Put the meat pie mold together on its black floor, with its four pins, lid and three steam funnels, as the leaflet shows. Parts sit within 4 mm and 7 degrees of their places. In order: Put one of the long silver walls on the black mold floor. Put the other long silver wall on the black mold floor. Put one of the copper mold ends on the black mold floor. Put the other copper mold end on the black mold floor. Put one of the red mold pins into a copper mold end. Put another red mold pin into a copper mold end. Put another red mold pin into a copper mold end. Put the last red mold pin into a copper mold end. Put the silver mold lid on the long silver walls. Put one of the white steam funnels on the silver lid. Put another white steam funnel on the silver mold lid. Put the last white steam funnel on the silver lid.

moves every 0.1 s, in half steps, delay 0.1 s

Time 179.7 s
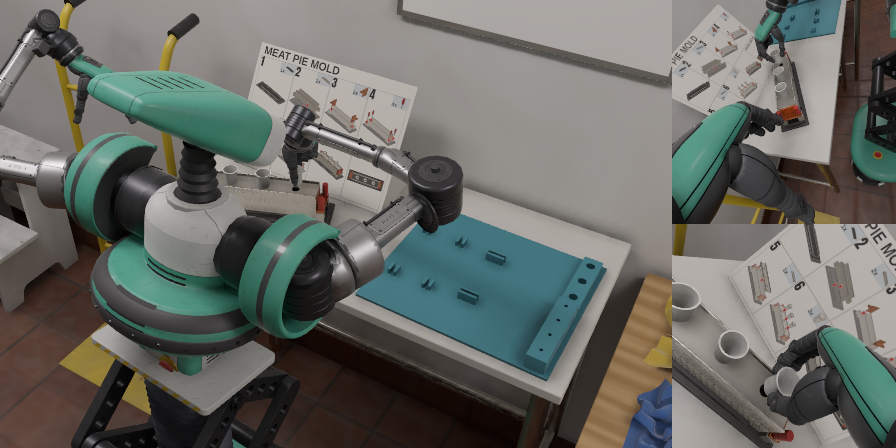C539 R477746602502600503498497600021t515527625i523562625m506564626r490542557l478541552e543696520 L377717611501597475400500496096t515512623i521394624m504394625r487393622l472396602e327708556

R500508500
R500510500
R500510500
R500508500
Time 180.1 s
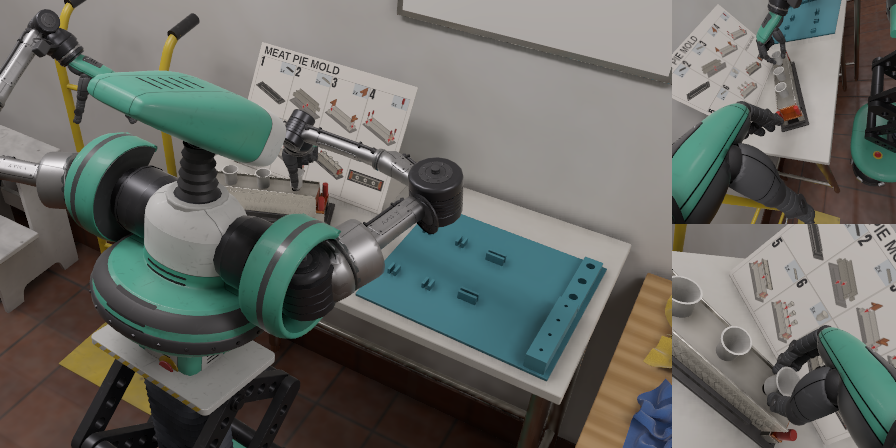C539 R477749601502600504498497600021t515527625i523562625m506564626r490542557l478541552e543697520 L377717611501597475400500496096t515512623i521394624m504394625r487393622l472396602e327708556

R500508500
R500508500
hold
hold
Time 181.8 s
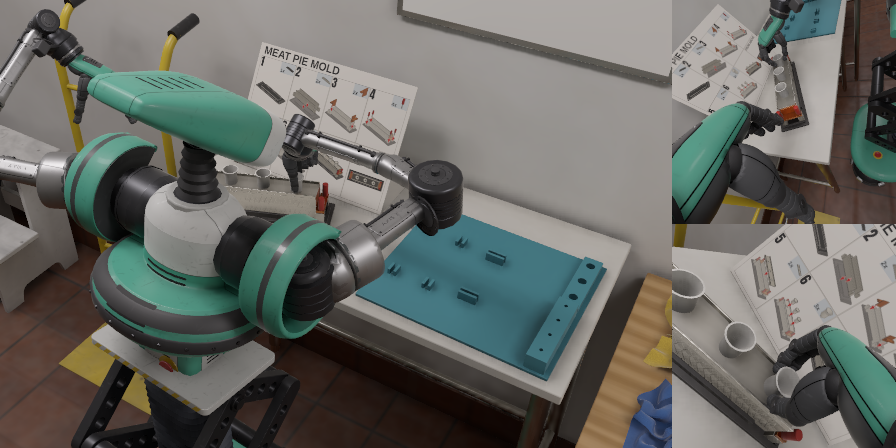C539 R477751601502600504498496600025t515525625i524564625m506565626r490542557l478541552e543698520 L377717611501597476400500496096t515512623i521394624m504394625r487393622l472396602e327708556

Rr500499504l501498503
Rt501497500l501499505
Rr500500502
Rt500501500r500500502l500500503
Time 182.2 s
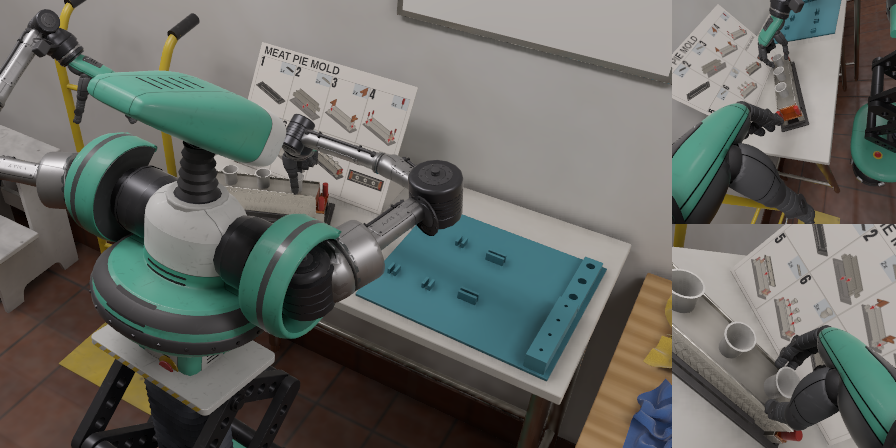C539 R477751601502600504498496600039t515519625i524573625m506573626r490541561l479539556e543698520 L377717611501597476400500496096t515512623i521394624m504394625r487393622l472396602e327708556

Rm500500499r500500502
R500488500t500501500l500500502e496484500
R500468498r500500502e500478496
R503446494t500495500i500505500m500505500
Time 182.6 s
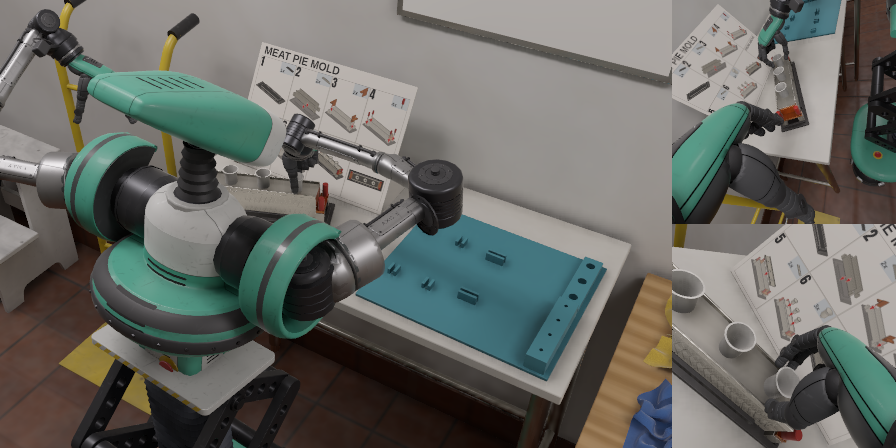C539 R477750601502600503498497600039t515520625i524573625m506574625r490541563l479539559e543697520 L377717611501597475400500496096t515512623i521394624m504394625r487393622l472396602e327708556

R513432487t500490500i500511500m500510500r500500502
R530426475t500485500i500515500m500515500
R546434458r500499501
R558444449r500499501e536480435
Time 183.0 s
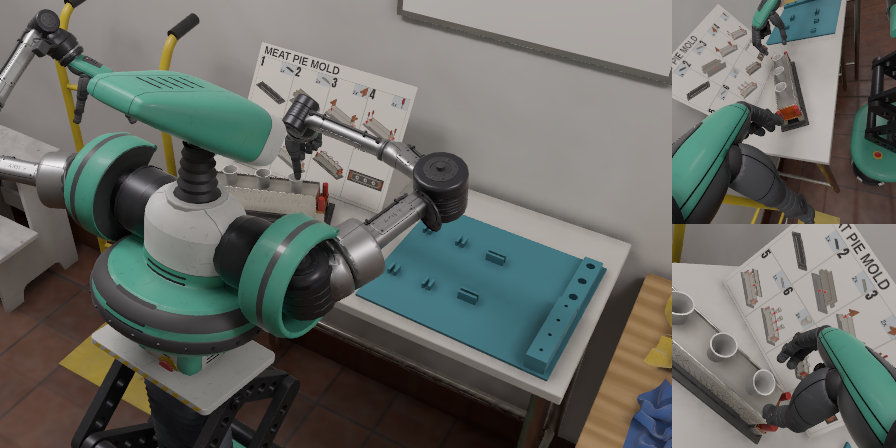C539 R479738599502600504498496600052t515513625i524581626m506581625r490541565l479539559e545692516 L377717611501597475400500496096t515512623i521394624m504394625r487393622l472396602e327708556

R558450449e534484433
R548458456e527490441
R535472467e516492458
R523480482e508494475
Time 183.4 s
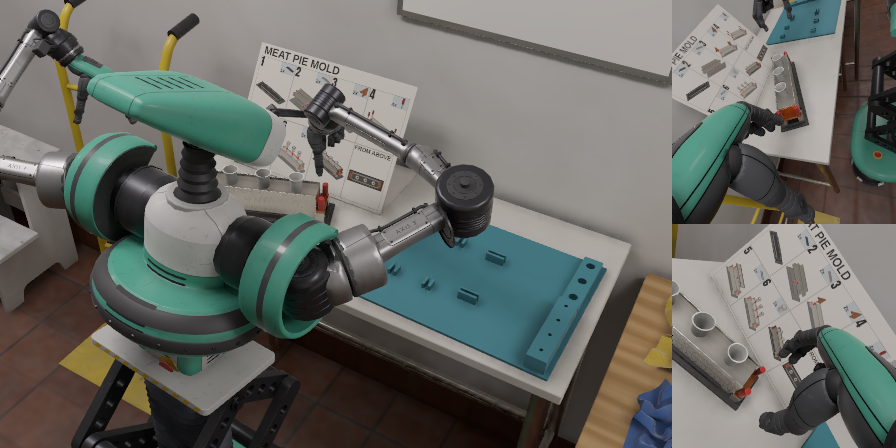C539 R492726588502600504498496600070t515504625i524589625m506589625r490540566l479539560e553689502 L377717611501597475400500496096t515512623i521394624m504394625r487393622l472396602e327708556

hold
hold
hold
hold
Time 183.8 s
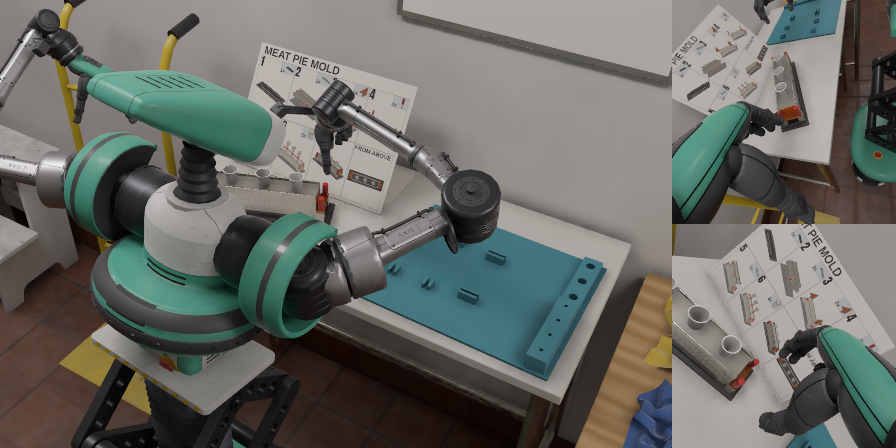C539 R495723586503600504498496600070t515504625i524589625m506589625r490540566l479539560e554688499 L377717611501597476400500496096t515512623i521394624m504394625r487393622l472396602e327707556

hold
hold
hold
hold
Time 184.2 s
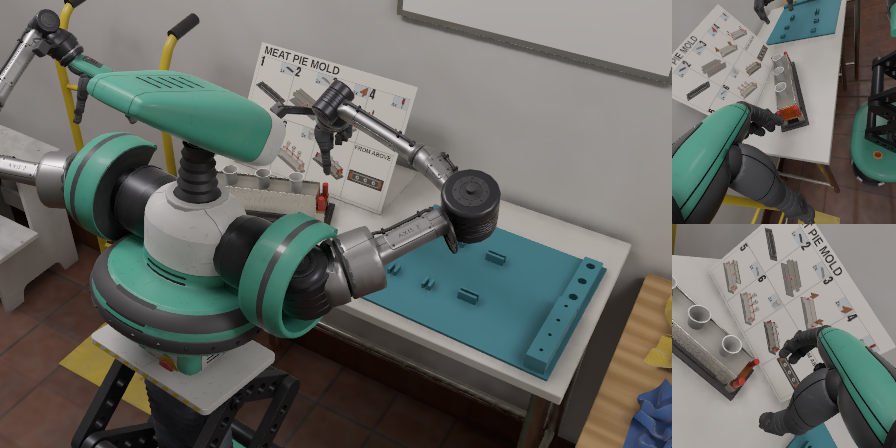C539 R495723586503600504498496600070t515504625i524589625m506589625r490540566l479539560e554688499 L377717611501597476400500496096t515512623i521394624m504394625r487393622l472396602e327707556

hold
hold
hold
hold
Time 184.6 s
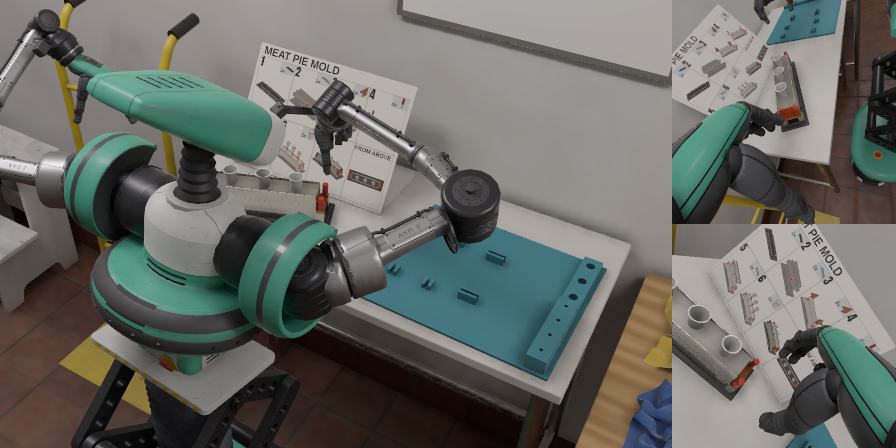C539 R495723586503600504498496600070t515504625i524589625m506589625r490540566l479539560e554688499 L377717611501597476400500496096t515512623i521394624m504394625r487393622l472396602e327707556

done
